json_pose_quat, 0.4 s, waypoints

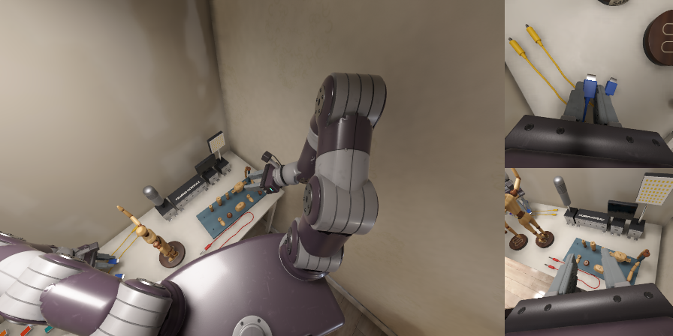R 349 -140 318, 45 64 -63, 82 -57 0, 41. L 327 480 70, -4 -34 -94, -99 11 0, 20. Base. Camera 10 -23 919, 54 -20 -82, -34 -94 0
{"right": {"position": [0.349, -0.140, 0.318], "rotation": [0.197, -0.800, -0.419, -0.382], "gripper": 0.041}, "left": {"position": [0.327, 0.480, 0.070], "rotation": [0.129, 0.659, -0.733, 0.114], "gripper": 0.020}, "base": [0.000, 0.000, 0.000]}

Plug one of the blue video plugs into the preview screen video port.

{"right": {"position": [0.349, -0.139, 0.317]}, "left": {"position": [0.353, 0.492, 0.120], "rotation": [0.082, 0.817, -0.555, 0.131], "gripper": 0.000}, "base": [0.000, 0.000, -0.001]}
